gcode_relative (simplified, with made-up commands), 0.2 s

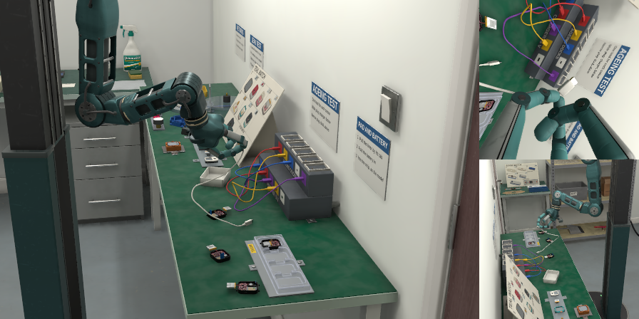R 408 24 224, 74 44 -51, 52 11 85, 7, tips 0 -8 146, -18 -11 98, -5 3 148. Base. Camera 383 -1556 775, 1 94 -35, 100 -1 1

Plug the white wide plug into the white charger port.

G91 G1 X3.1 Y2.7 Z-9.0 A1.6 B3.3 C-4.3 S3.4
